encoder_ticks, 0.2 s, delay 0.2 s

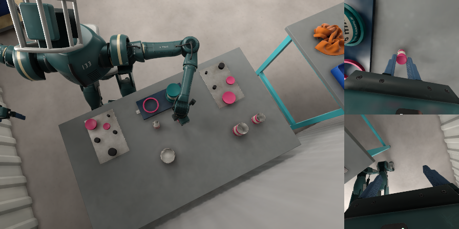R joints 24 120 -25 130 -67 75 -156, 280 -401 167, 0 0 -100, 0 -100 0, 110. L joints 83 95 -91 112 -92 82 -49, 332 470 58, 0 0 -100, 92 40 0, 28. Torso joints 330. Base. Camera 590 399 1146, -25 3 -97, 9 100 0
2320,3408,1768,3524,1281,2901,277,110,2988,3129,1014,3321,996,2982,1485,28,330,0,0,2048

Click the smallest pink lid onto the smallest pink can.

2321,3409,1768,3523,1283,2902,276,110,2998,3134,1036,3332,1005,3011,1490,0,330,0,0,2048
